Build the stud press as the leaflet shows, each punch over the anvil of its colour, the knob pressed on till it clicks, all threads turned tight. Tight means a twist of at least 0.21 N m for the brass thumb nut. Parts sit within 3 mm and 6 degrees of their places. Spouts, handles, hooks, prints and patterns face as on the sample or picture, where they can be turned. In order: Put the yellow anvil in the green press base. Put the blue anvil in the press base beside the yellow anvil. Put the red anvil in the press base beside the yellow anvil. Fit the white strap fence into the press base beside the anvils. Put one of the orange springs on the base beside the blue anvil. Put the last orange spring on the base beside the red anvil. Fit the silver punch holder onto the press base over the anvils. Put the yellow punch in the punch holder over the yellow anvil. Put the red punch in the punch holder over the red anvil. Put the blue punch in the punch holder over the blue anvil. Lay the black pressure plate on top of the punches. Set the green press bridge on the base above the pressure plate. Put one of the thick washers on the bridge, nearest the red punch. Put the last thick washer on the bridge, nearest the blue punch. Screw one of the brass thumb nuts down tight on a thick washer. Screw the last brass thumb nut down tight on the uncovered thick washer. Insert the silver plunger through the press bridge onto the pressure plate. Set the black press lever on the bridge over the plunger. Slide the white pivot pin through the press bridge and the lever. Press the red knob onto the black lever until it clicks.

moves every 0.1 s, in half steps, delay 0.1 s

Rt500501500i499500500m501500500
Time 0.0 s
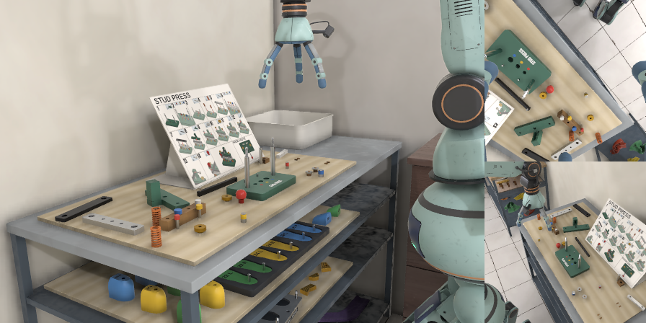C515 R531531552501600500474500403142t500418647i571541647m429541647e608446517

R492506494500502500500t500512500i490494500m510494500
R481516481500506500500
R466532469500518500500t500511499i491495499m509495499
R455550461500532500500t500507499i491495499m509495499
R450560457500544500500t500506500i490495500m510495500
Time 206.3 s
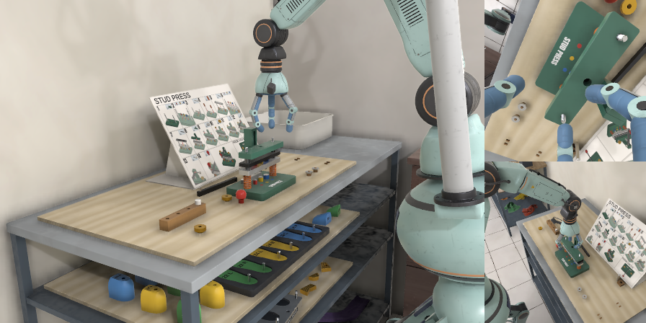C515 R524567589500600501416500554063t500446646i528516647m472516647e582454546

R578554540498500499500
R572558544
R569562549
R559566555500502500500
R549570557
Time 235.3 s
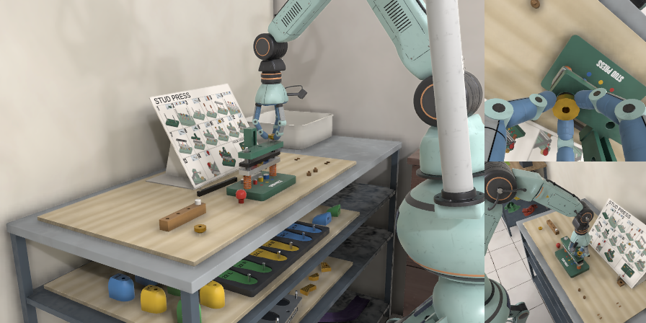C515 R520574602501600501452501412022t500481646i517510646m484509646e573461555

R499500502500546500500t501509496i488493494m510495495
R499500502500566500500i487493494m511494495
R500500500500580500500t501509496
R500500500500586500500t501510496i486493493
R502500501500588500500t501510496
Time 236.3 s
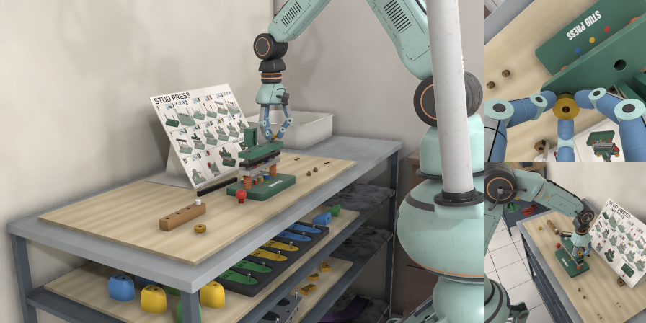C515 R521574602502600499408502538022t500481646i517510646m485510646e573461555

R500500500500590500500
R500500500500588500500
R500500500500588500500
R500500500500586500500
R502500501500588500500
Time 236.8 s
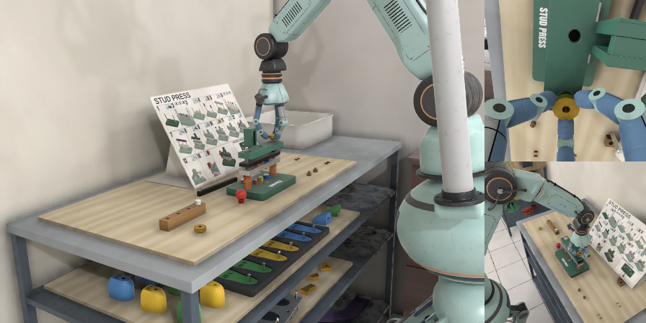C515 R521574602501600499459502591022t500481646i517509646m485510646e574461555

R502500501500590500500
R500500500502588501500
R500500500502588501500
R500500500500590500500
R500500500500588500500
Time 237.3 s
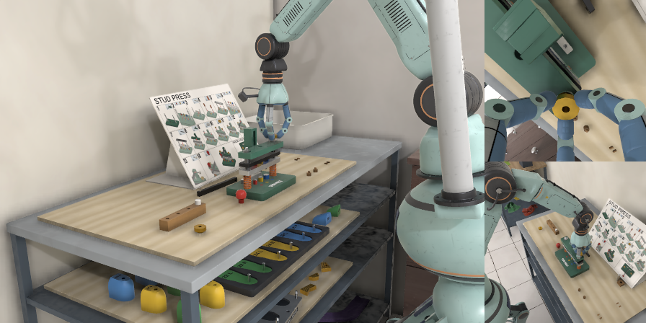C515 R520574602500600499548501588022t500481646i517509646m485509646e574461555

R500500500500588500500
R500500500499588502500
R500500500500590500500t501510496i485494493m510493495
R500500500500588500500
R500500500500586500500
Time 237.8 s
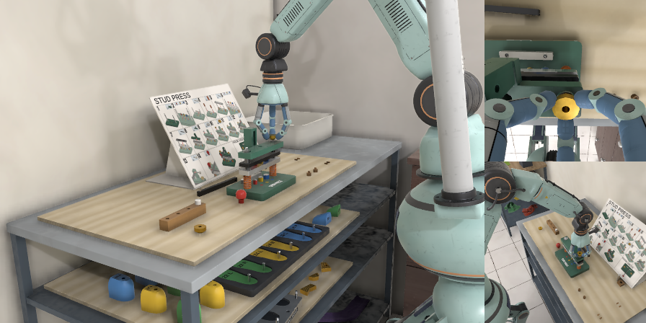C515 R520575602500600500595500531022t500481646i517510646m484509646e574460554

R500500500500588500500t501509496i487494493m509495495
R500500500500584500500t501510496i486493493m511495495
R500500500500568500500t501510496
R500500500500548500500t501508496i488494494m509496496
R500500500500528500500t501507497i490495495m507497497
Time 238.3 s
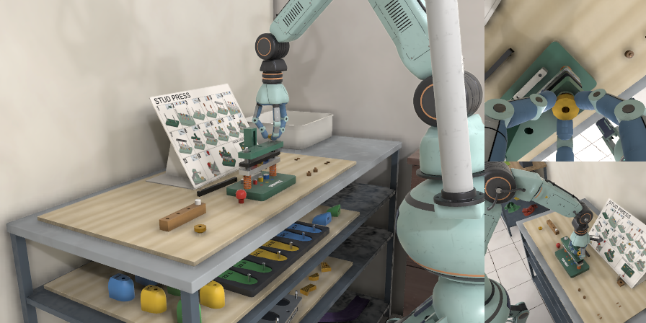C515 R520575602500600501590501457022t500481646i516510646m484509646e574460554

Rt501507497
Rt501507497
Rt501507497
Rt501505498i492496497m505497498
Rt500502499i497499499m502499499
Rt500499500i501501500m499501500
Rt500497500i503502500m497502500
Rt500497500m497502500
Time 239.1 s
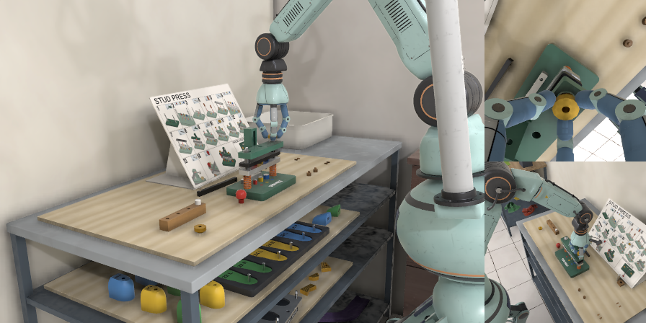C515 R520575602500600501588501453026t500479646i518511646m482510646e574460554

hold
Rt500498500m498501500
Ri501500500
Ri501500500m499501500
Rt500499500i502500500
R500500500498492499500
R500500500499454497500
R502500501501414498500
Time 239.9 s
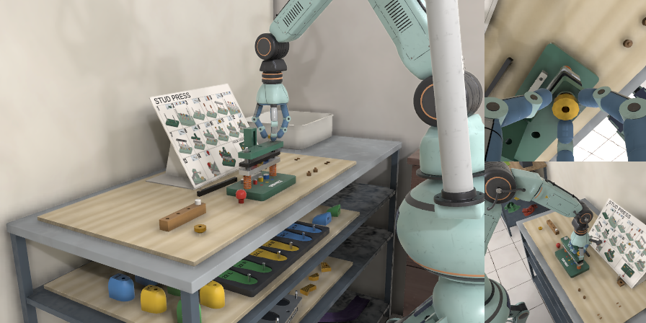C515 R520575602500600500594500467033t500475646i521512646m479512646e574461555

R500500500500394500500
R500498500500390500500
R500500500500390500500
R500500500500390500500
R500500500500390500500
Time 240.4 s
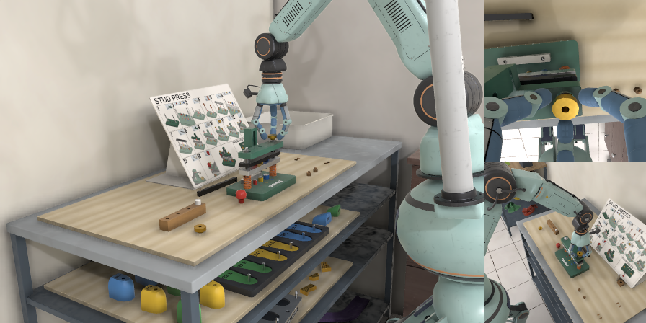C515 R520574602500600500578500563033t500475646i522512646m479512646e574461555

R500500500500390500500
R500500500500390500500
R500500500500390500500
R500500500500388500500
R500500500500390500500
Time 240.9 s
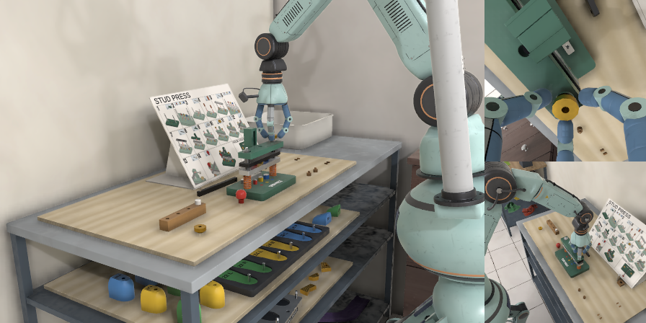C515 R520574602500600500495500600033t500475646i522512646m479512646e574461555

R500500500500390500500
R500500500501392498500
R500500500501390498500
R500500500500390500500
R500500500500390500500
